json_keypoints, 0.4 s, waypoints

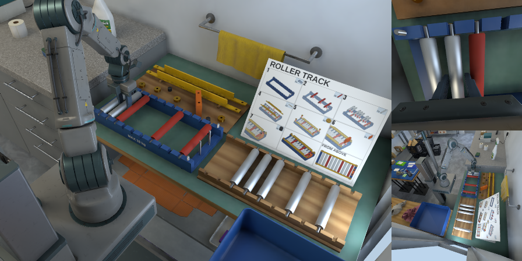R 445 249 52, 0 0 -100, -1 -100 0, 33. Base. Camera -247 -539 912, 59 39 -70, 56 -83 1
{"arm": {"points": [445.4, 249.4, 172.1, 445.1, 275.7, 52.1, 444.7, 222.7, 52.1]}, "base": [0.0, 0.0, 0.000]}

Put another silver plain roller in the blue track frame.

{"arm": {"points": [445.2, 249.0, 180.9, 445.2, 275.3, 60.9, 444.6, 222.4, 61.0]}}
